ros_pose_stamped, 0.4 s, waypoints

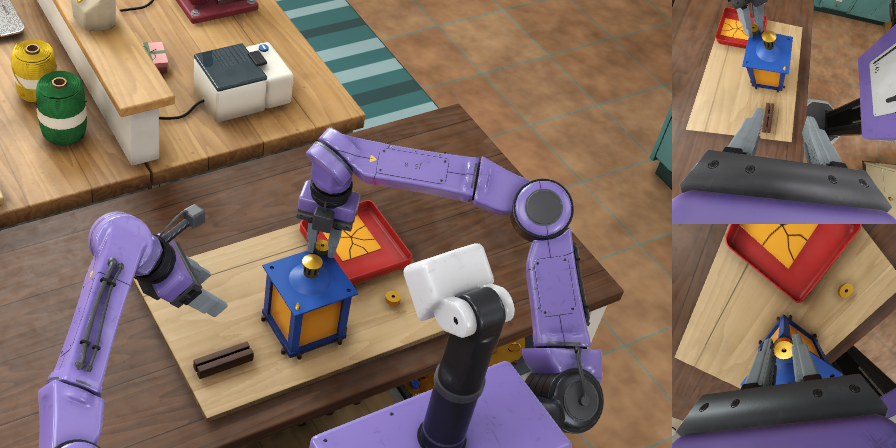R 529 -78 155, 0 0 -100, -67 -74 0, 25. L 429 185 260, -2 -63 -77, -100 3 0, 56. Camera -581 657 1566, 58 -39 -71, -47 -88 10
right_pose: {position: {x: 0.5295, y: -0.0777, z: 0.1550}, orientation: {x: -0.933, y: 0.360, z: 0.000, w: 0.002}}
right_gripper: {position: 0.0253}
left_pose: {position: {x: 0.4286, y: 0.1849, z: 0.2604}, orientation: {x: 0.656, y: -0.675, z: 0.234, w: 0.242}}
left_gripper: {position: 0.0561}

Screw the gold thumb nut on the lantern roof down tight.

right_pose: {position: {x: 0.5288, y: -0.0771, z: 0.1549}, orientation: {x: -0.807, y: 0.591, z: 0.000, w: 0.001}}
right_gripper: {position: 0.0124}
left_pose: {position: {x: 0.4283, y: 0.1852, z: 0.2605}, orientation: {x: 0.656, y: -0.675, z: 0.234, w: 0.242}}
